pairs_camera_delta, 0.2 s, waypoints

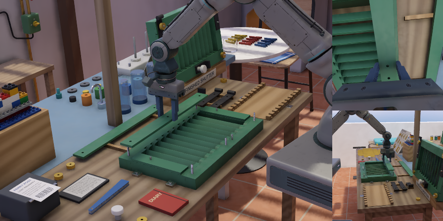R 5 15 1790, 5 91 40, -83 -19 53, 45. Base. Camera 1608, -6 -91 -40

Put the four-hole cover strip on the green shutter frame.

position x=+90 y=+19 z=-57 rotation rx=+0.1 ry=+0.9 rz=-0.6 grip=-10 | base forward=+0 left=+0 turn_left=+0.0
